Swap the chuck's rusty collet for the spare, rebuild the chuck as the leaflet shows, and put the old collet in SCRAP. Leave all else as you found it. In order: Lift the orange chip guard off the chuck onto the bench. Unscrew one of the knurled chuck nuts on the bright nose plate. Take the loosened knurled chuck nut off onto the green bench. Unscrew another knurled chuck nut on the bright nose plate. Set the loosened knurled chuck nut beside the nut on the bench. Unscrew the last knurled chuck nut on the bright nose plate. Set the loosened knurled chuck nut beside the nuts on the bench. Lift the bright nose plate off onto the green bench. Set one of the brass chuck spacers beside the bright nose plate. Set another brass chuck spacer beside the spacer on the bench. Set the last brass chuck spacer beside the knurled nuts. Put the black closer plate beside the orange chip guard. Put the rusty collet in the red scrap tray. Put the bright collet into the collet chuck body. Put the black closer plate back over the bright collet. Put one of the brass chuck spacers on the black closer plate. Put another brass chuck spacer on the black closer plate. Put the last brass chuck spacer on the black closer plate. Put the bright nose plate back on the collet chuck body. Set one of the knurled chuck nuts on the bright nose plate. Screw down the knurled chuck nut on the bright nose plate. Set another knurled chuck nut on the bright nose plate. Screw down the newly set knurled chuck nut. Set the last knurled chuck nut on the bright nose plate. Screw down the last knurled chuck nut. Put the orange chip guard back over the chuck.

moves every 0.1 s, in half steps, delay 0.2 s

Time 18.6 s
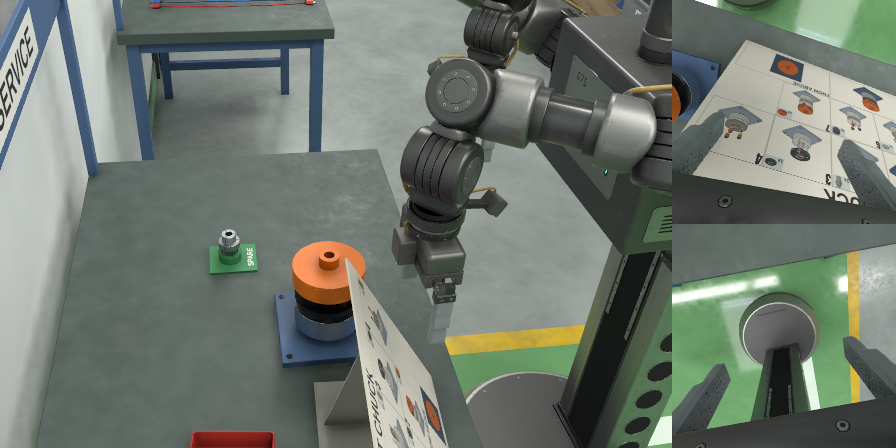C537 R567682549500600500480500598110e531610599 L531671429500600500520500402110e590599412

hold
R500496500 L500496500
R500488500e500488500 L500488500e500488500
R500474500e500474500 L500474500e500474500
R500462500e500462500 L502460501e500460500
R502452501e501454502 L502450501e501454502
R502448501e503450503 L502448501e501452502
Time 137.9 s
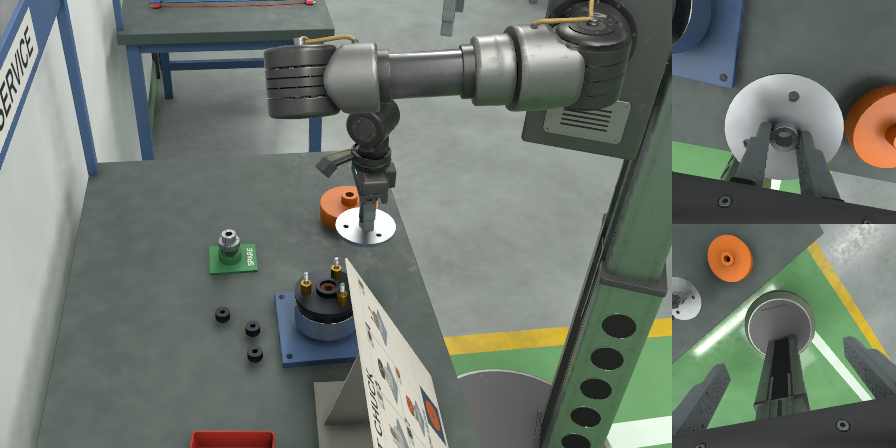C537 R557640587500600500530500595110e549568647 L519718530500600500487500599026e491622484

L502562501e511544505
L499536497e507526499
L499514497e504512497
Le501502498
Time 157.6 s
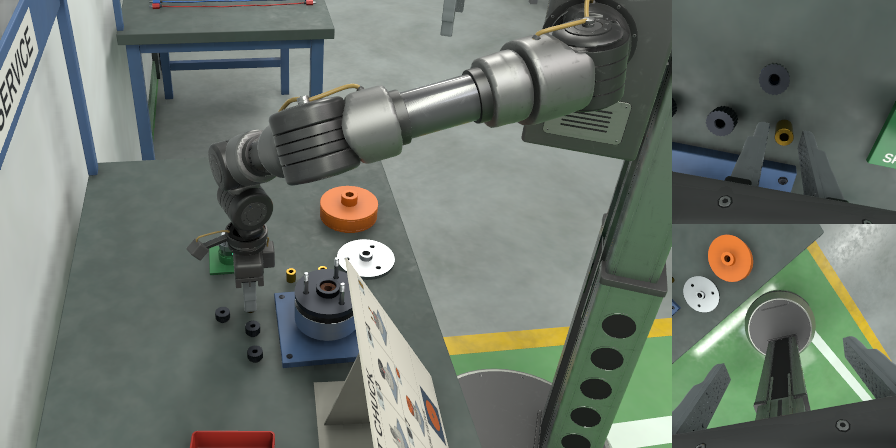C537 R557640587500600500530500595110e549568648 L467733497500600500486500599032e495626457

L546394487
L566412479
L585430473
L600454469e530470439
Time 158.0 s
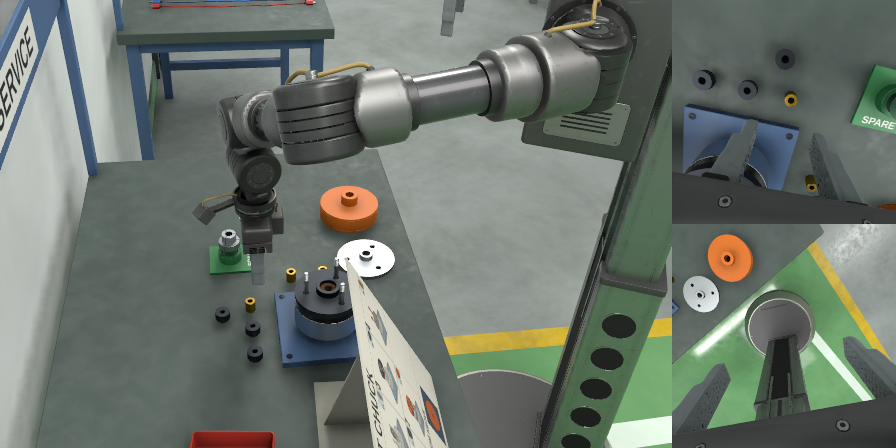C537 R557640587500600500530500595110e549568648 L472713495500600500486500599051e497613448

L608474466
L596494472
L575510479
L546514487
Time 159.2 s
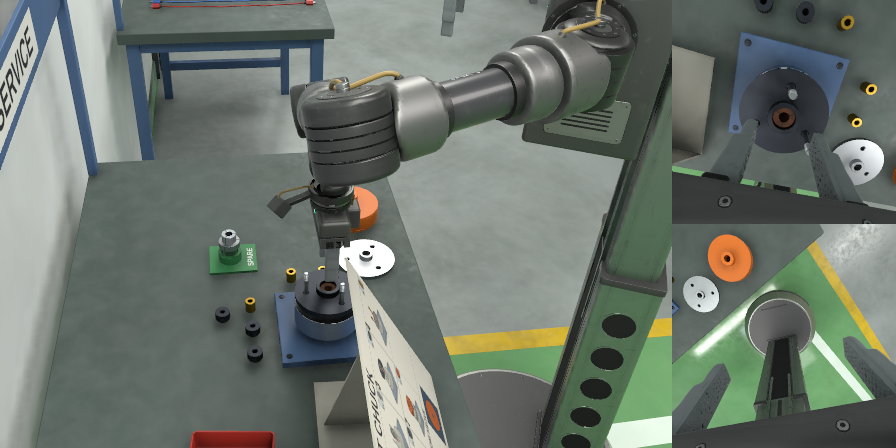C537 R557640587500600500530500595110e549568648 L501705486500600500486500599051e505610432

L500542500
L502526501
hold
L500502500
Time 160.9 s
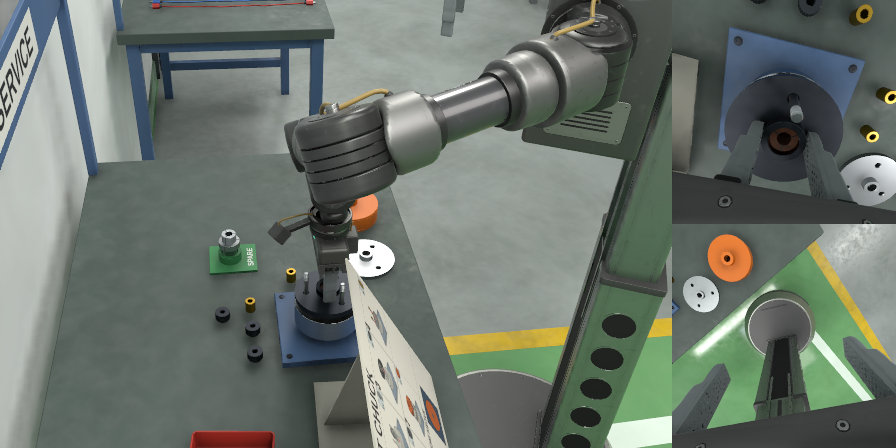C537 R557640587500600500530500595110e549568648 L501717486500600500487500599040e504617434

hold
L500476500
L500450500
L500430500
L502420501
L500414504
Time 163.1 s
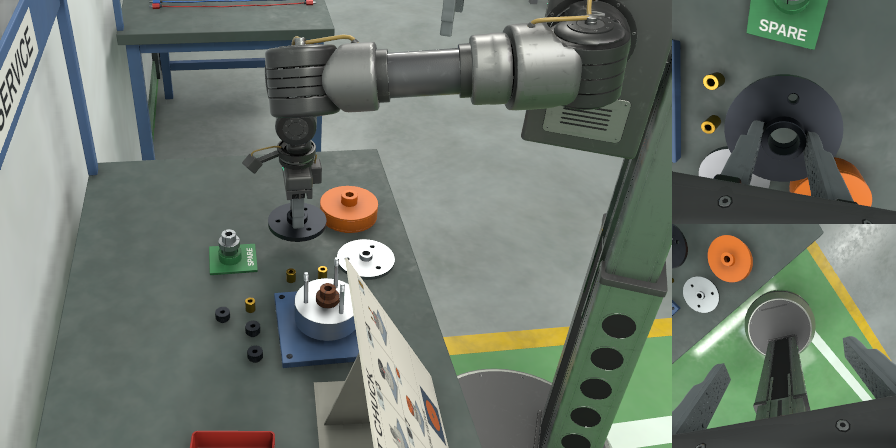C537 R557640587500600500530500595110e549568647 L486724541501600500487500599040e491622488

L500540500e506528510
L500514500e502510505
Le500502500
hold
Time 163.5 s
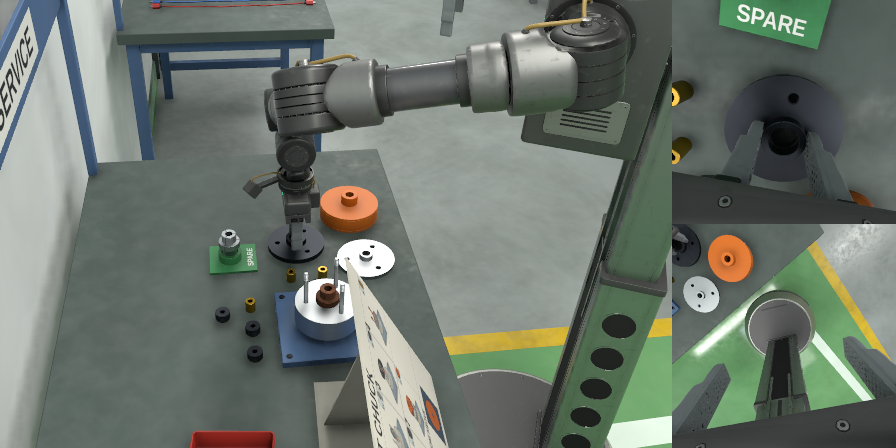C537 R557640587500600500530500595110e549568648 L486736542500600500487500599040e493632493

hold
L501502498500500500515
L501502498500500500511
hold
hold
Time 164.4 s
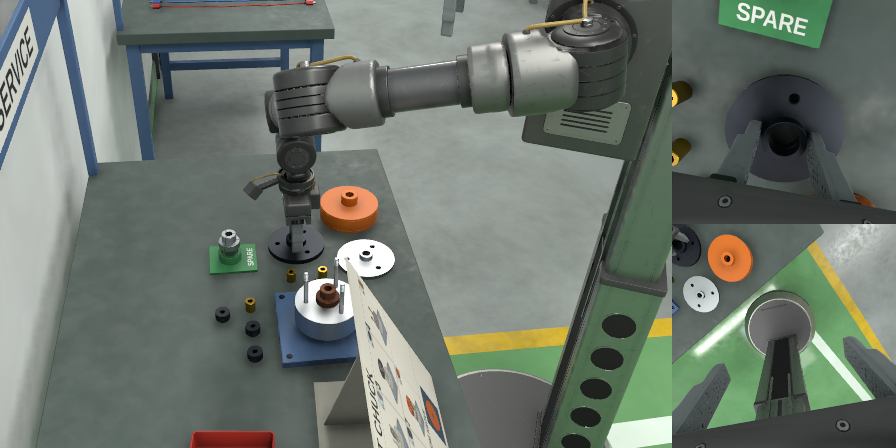C537 R557640587500600500530500595110e549568648 L486737542500600500487500599040e493632493

L507394481e486422464
L512398461
L517408442
L521426421
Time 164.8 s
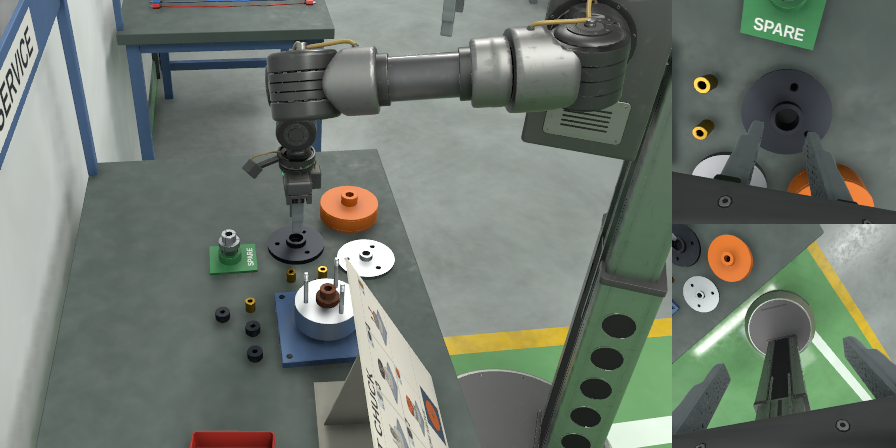C537 R557640587500600500530500595110e549568648 L486725541500600500487500599040e491622488

L524446405
L529466396
L530482392
L532492389
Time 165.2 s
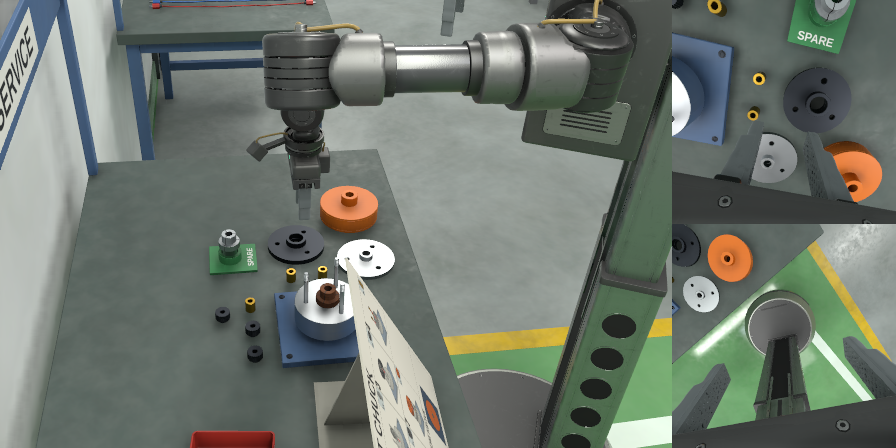C537 R557640587500600500530500595110e549568648 L490706526500600500487500599040e491610472

L532496389e535492392
L530496390e542492396
L530496394e548492399
L524502416
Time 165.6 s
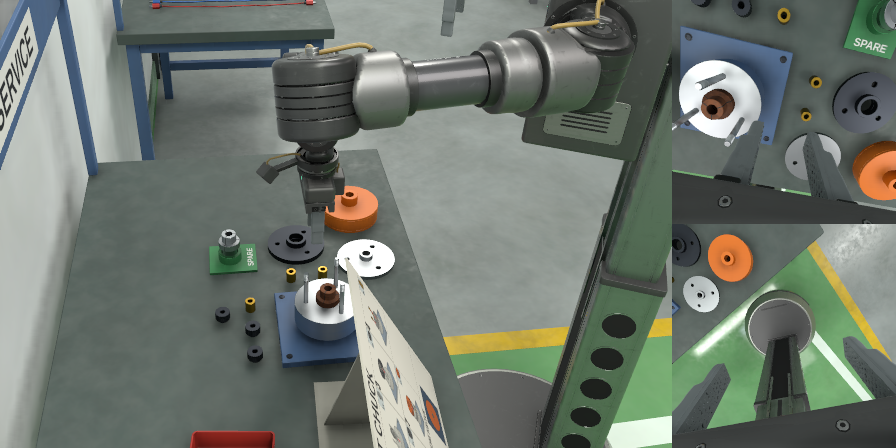C537 R557640587500600500530500595110e549568648 L496704504500600500487500599040e496608450

L517508444
L509510473
hold
L499500502
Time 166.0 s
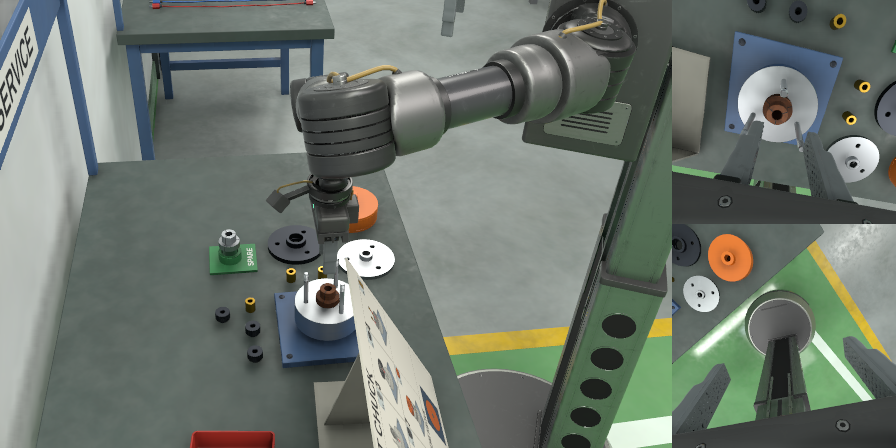C537 R557640586500600500530500595110e549568648 L501704488500600500487500599040e504608433

hold
hold
hold
L501522498
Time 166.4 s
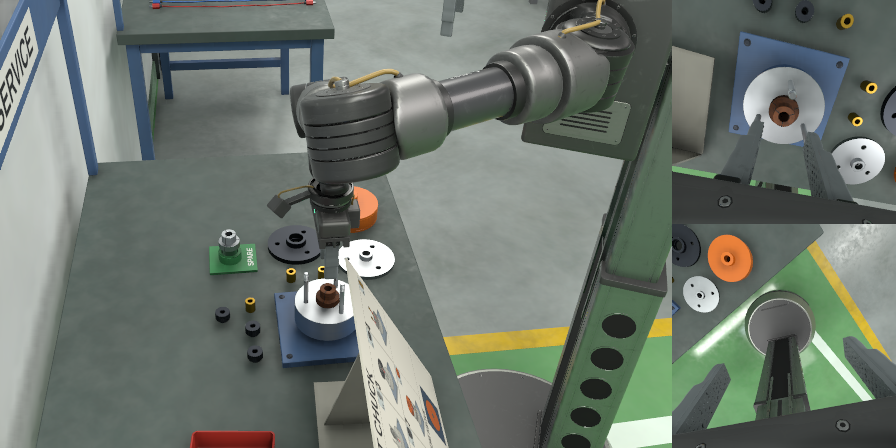C537 R557640587500600500530500595110e549568648 L501705486500600500487500599040e505608432

L500546500
L500562500
L499562502
L500550500
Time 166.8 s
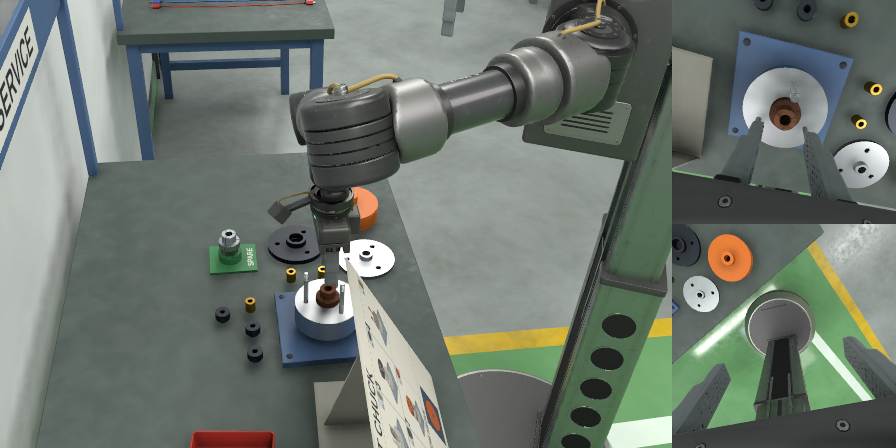C537 R557640587500600500530500595110e549568648 L501707486500600500487500599040e504611433

L501534498
L501516498
hold
hold
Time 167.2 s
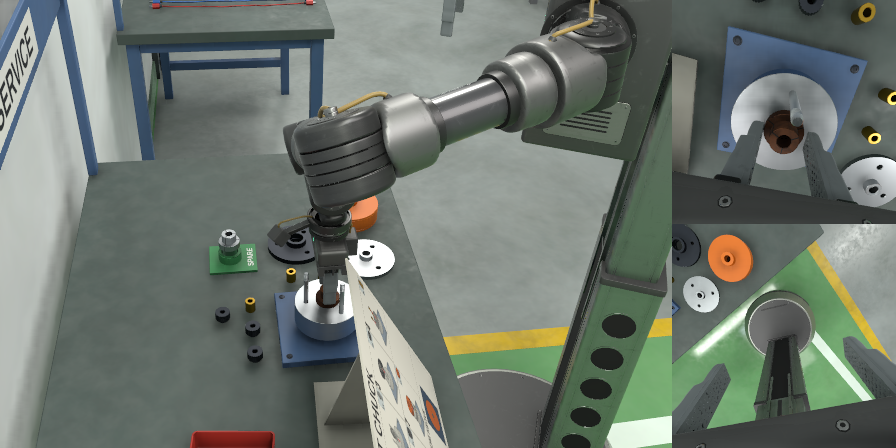C537 R557640587500600500530500595110e549568648 L501718486501600500487500599040e504618434

L499500502500500500460
hold
hold
hold
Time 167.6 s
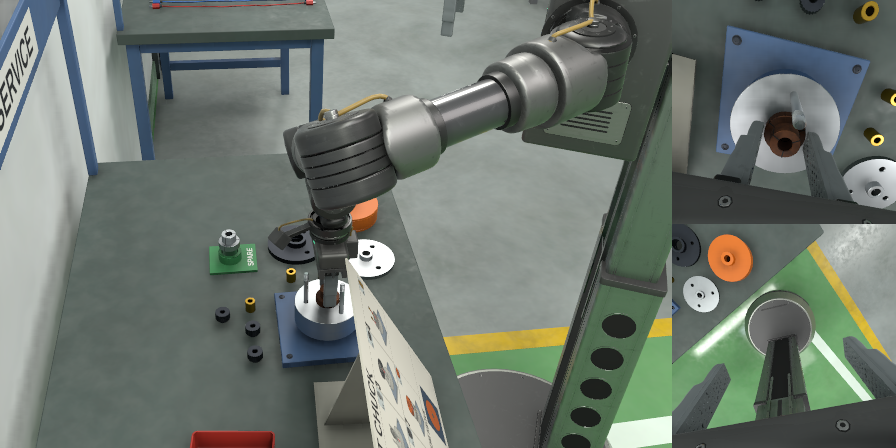C537 R557640587500600500530500595110e549568648 L501720486500600500487500599037e504618434

hold
hold
L502470501
L502440501
L500416500e503444488
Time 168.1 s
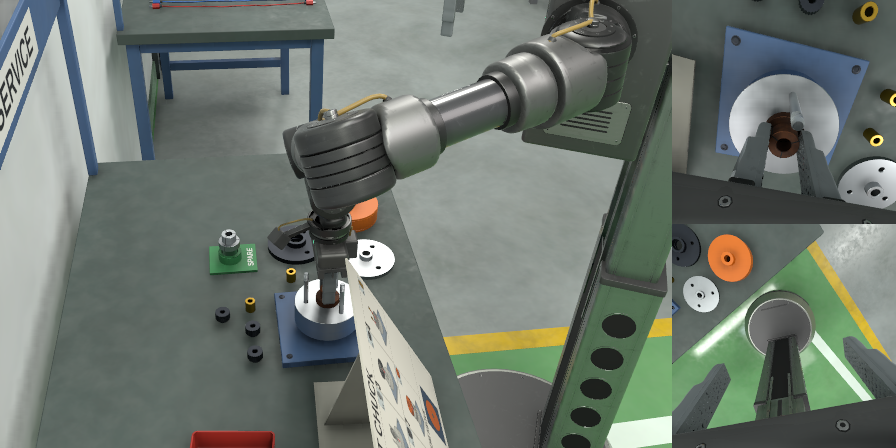C537 R557640587500600500530500595110e549568648 L501720486500600500487500599026e504619434

Re499500497 L500406500e508438488
L502400501e510436485
L501398498e513436486
L494398486e522422482
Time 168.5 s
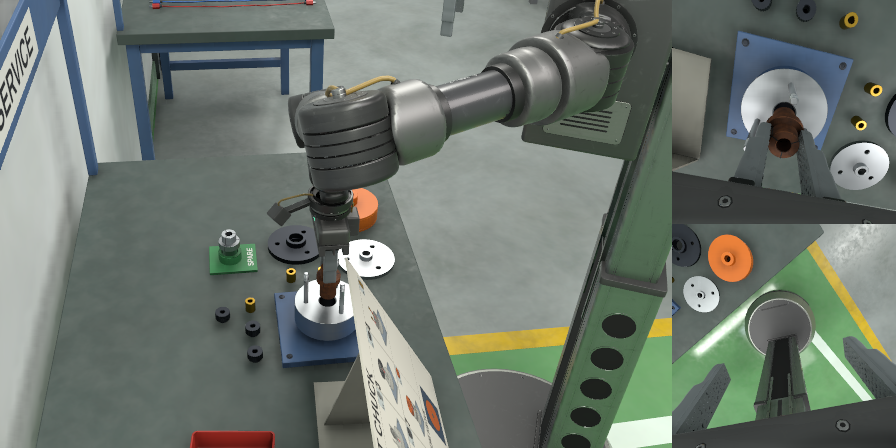C537 R557640587500600500530500595110e549568648 L501706486500600500487500599026e505609432

L487404467e536428468
L477436438e551464442
L468476411e559500431
L464516396e559524431
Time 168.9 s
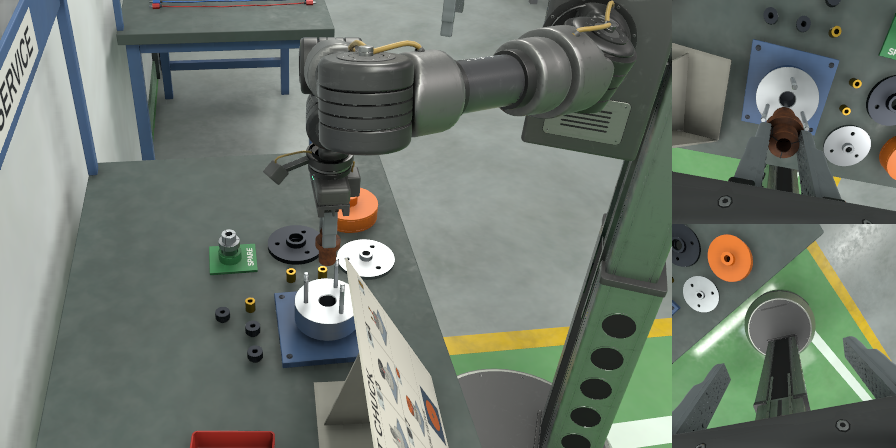C537 R557640587500600500530500595110e549568648 L500686483500600500487500599026e509595428

L463536395
L462544397499500502500
L462544397
L463542397
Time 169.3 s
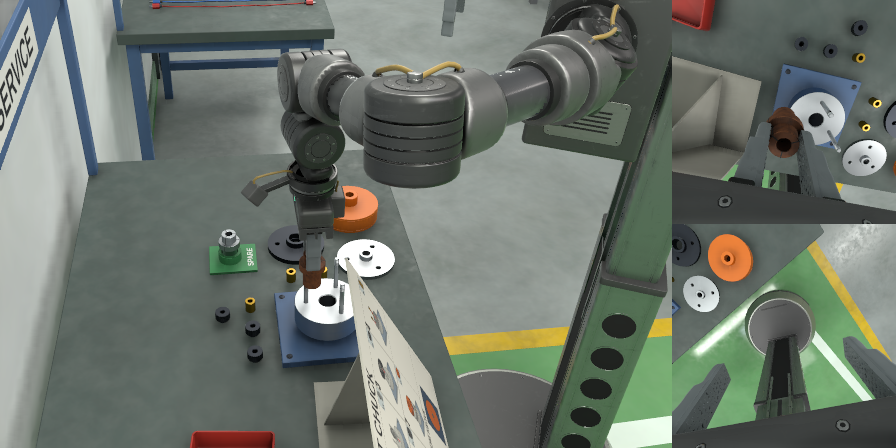C537 R557640586500600500530500595110e549568648 L493686464501600500487500599026e521598414

L465542398
L463544397
L462546397
L460544396
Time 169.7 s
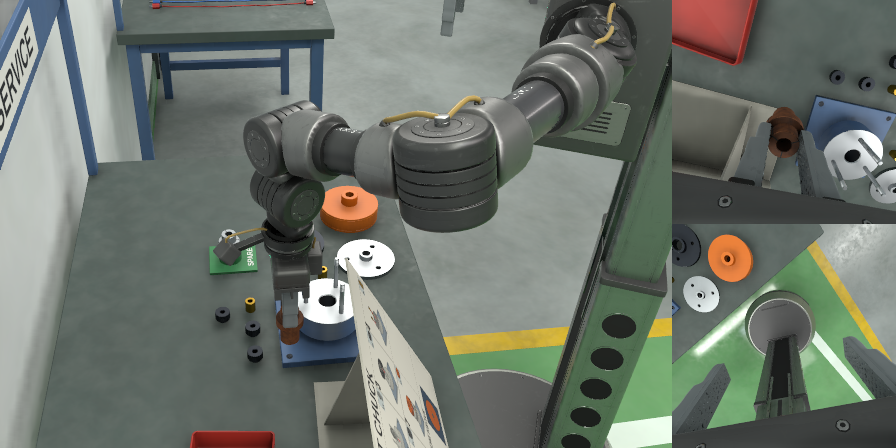C537 R557640587500600500530500595110e549568648 L486695444501600500487500599026e529605407

L462544397
L461542398
L464542405
L473542429
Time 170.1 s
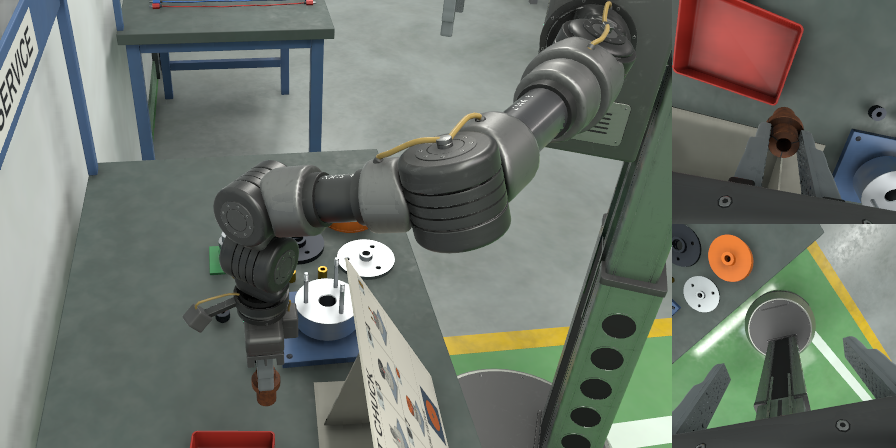C537 R557640586500600500530500595110e549568648 L478704423501600501487500599026e530609406

L482542455
L491526482
L497508496
hold
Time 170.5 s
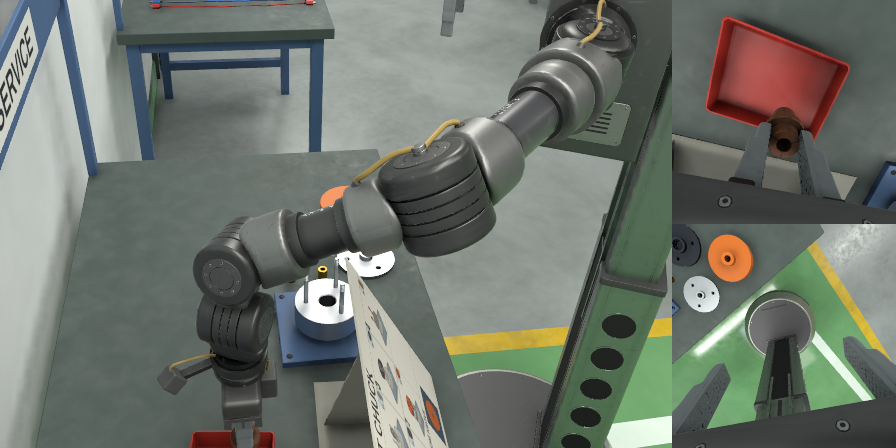C537 R557640586500600500530500595110e549568648 L473713408500600500487500599026e526613409

hold
hold
hold
hold
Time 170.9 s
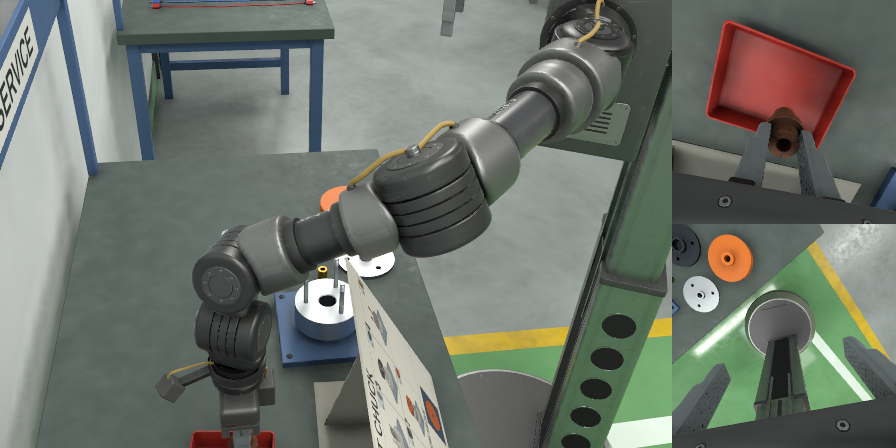C537 R557640587500600500530500595110e549568648 L473715408500600500487500599026e526613409

L499498502
hold
hold
hold
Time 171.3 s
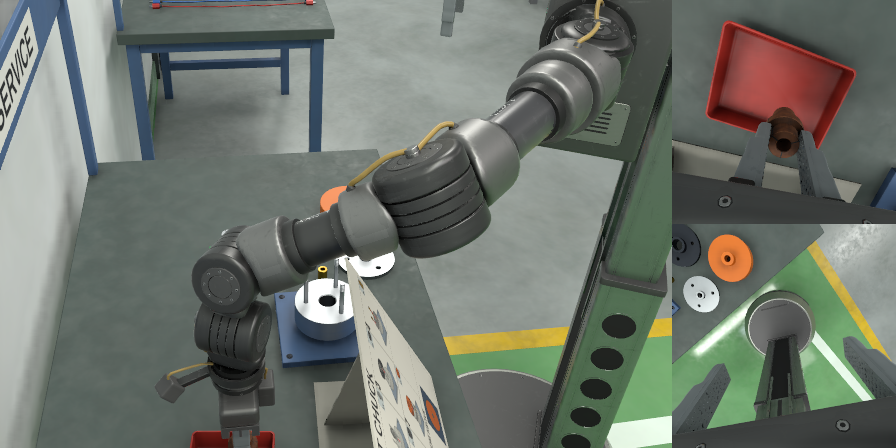C537 R557640586500600500530500595110e549568648 L472715407500600500487500599026e526613409

L500516500
L500536500
L502552501
L501552503
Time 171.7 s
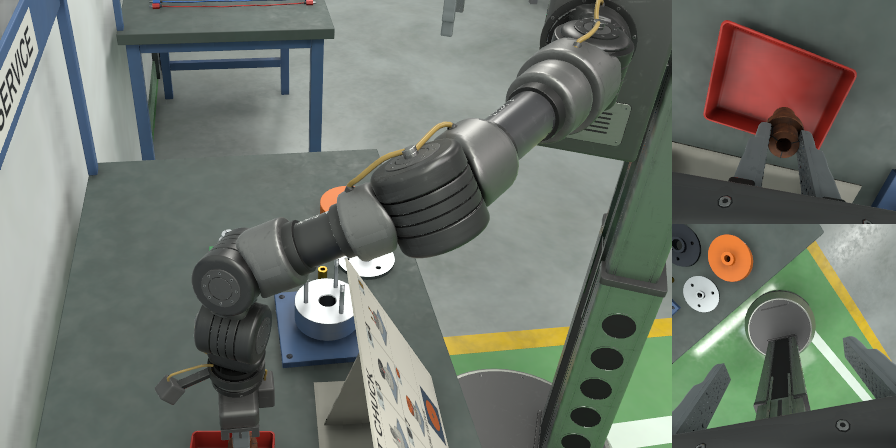C537 R557640587500600500530500595110e549568648 L472716408500600500487500599026e525614410

L500540500
L500526500500500500515
L500510500500500500514
hold
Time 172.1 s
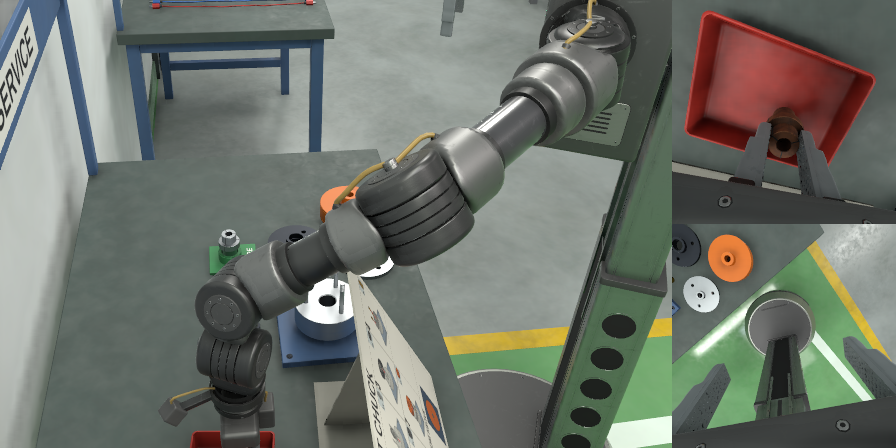C537 R557640586500600500530500595110e549568648 L472727408500600500487500599026e522619412

hold
L502494501
L502470501
L498442508
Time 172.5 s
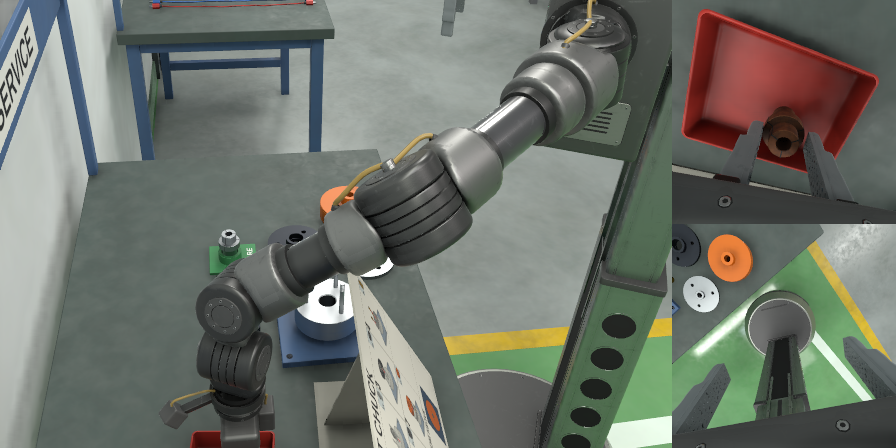C537 R557640587500600500530500595110e549568648 L472727408500600500487500599040e521620413

L495434538
L490444575
L486468602
L481490616
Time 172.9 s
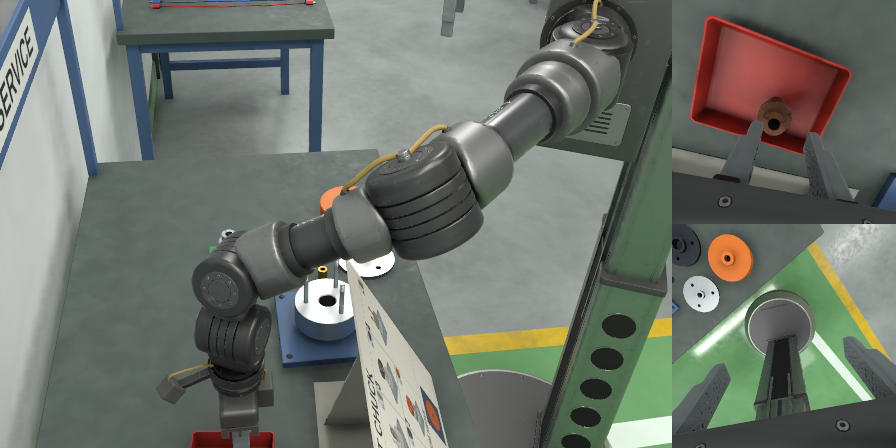C537 R557640586500600500530500595110e549568648 L472717412500600500487500599040e524615411

L481504620
L483506621
L486504620
L485502622
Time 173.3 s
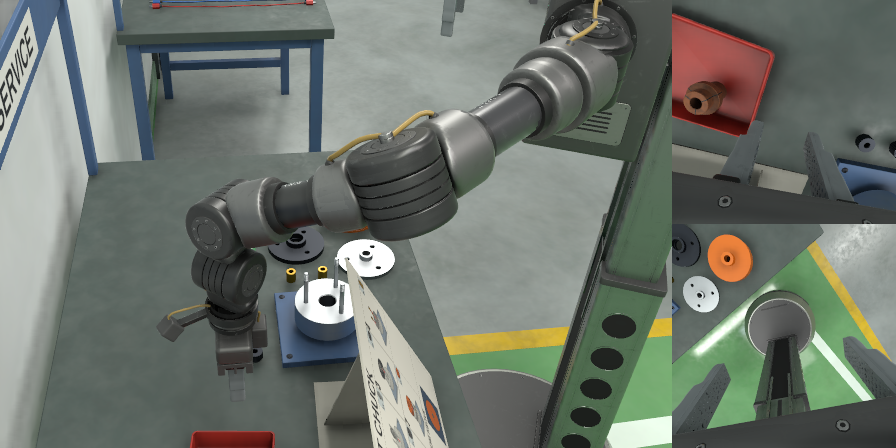C537 R557640587500600500530500595110e549568648 L469715432500600500487500599040e518614416

L485502622
L482504623
L481504620e451504576
L482504618e453504582
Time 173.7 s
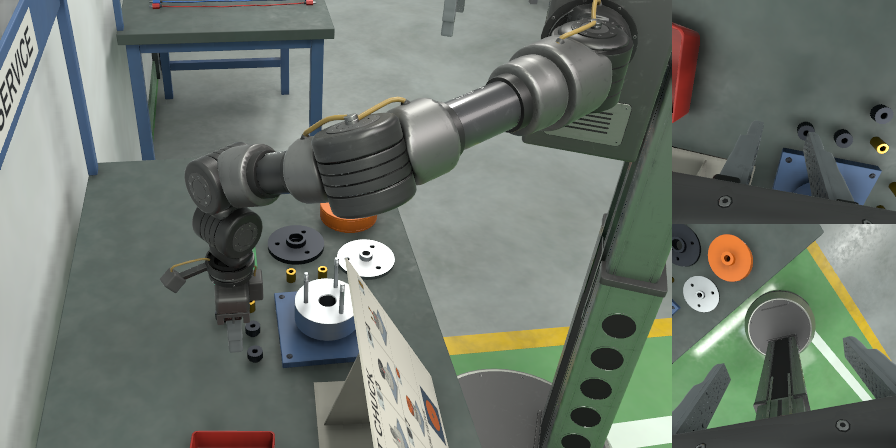C537 R557640587500600500530500595110e549568648 L465716459500600500487500599040e509615427

L483502621e455506587
L484504619e460510590
L483502621e465508594
L483502621
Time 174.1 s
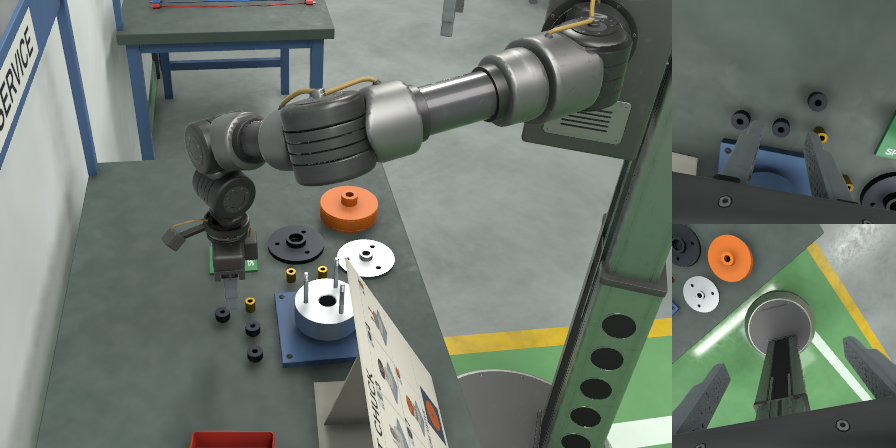C537 R557640587500600500530500595110e549568647 L461717483501600500487500599040e499617443

L483502621
L484504619
L484504619
L484504615
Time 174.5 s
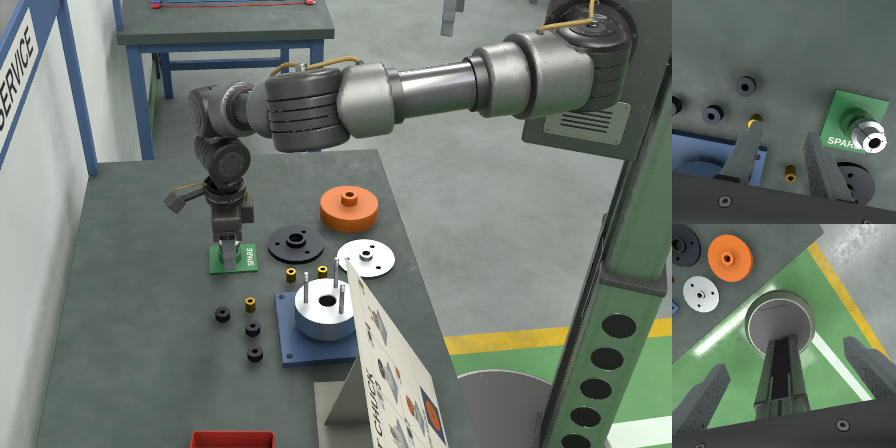C537 R557640587500600500530500595110e549568648 L458717507501600500487500599040e492619463

L487508594
L491512564
L496510531
hold
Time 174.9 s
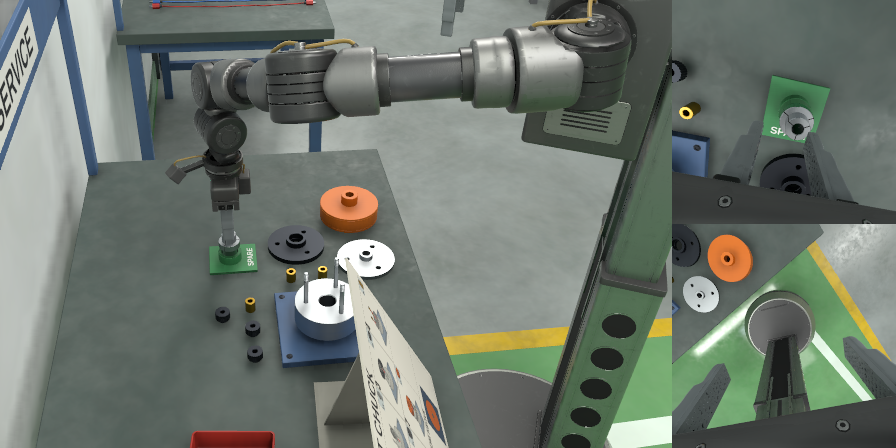C537 R557640587500600500530500595110e549568647 L455718527501600500487500599040e490622485

hold
hold
hold
L499518502
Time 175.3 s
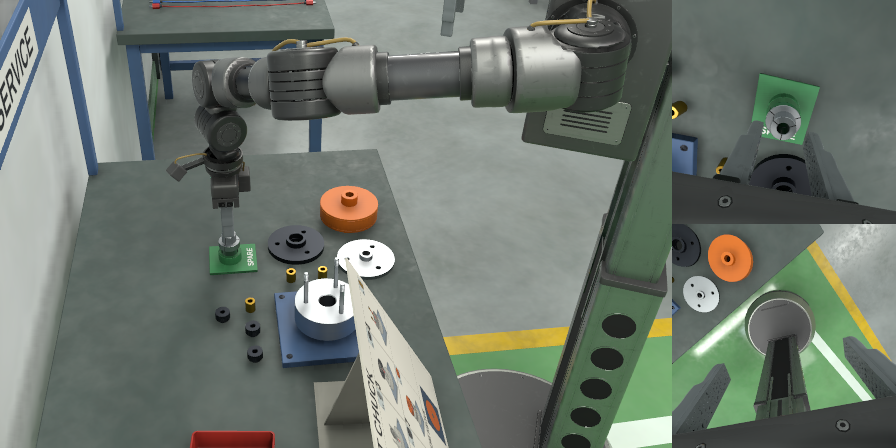C537 R557640586500600500530500595110e549568648 L455720530500600500487500599040e491623490

L498536499
L501538498
L501524498
L500512500
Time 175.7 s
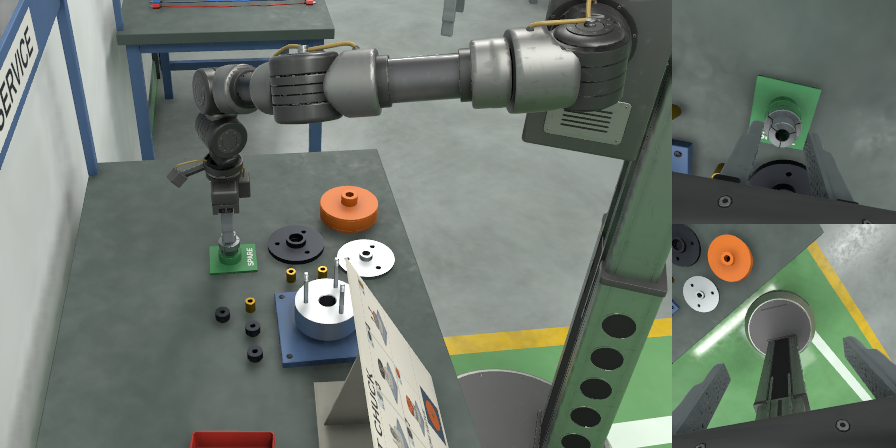C537 R557640587500600500530500595110e549568648 L455724530501600500487500599040e491626491

L500506500
L500502500
hold
L500500500500500500460
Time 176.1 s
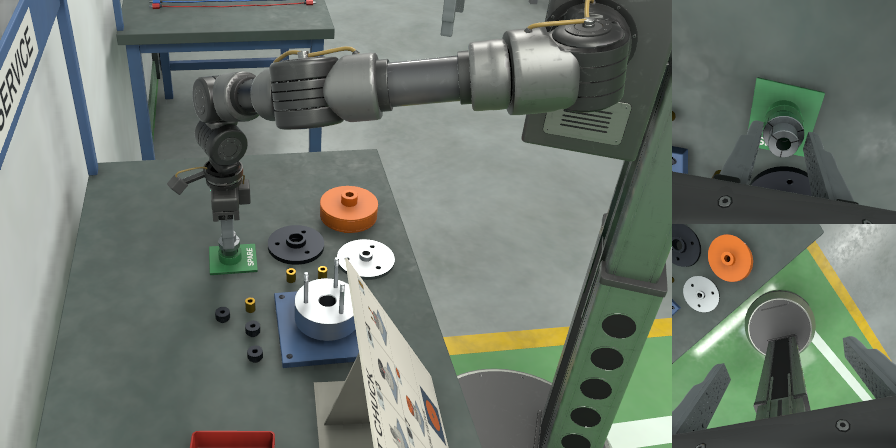C537 R557640587500600500530500595110e549568648 L455727530500600500487500599040e492628492

hold
hold
hold
hold
hold
